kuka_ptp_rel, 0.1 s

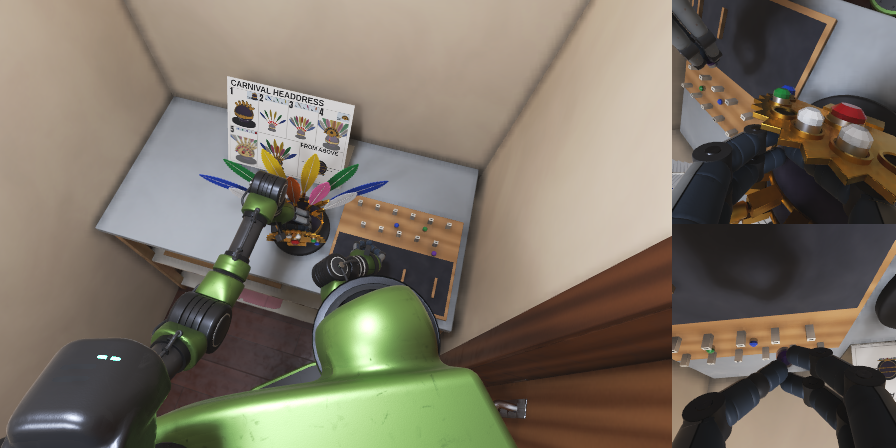R joints 10 -22 114 -56 -84 -42, 393 -415 920, 53 -44 -72, 64 77 0, 0, tips 0 -6 144, 12 11 147, -12 3 145. L joints -42 41 51 -4 -95 -67, 514 -259 956, -20 -54 -82, 25 78 -57, 0, tips 0 9 143, 12 -4 146, -12 -5 146. Torso joints 723. Base. Camera 33 -152 2022, 39 -17 -91, -39 -92 0

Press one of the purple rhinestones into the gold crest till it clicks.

R: PTP_REL {A1 -5.60, A2 -1.40, A3 -1.08, A4 -3.38, A5 -0.16, A6 8.51}
L: SET_thumb({thumb_x 0.0, thumb_y -10.4, thumb_z -5.7})
L: SET_index({index_x 0.0, index_y 8.7, index_z -4.9})
L: SET_middle({middle_x 0.0, middle_y 9.6, middle_z -4.7})
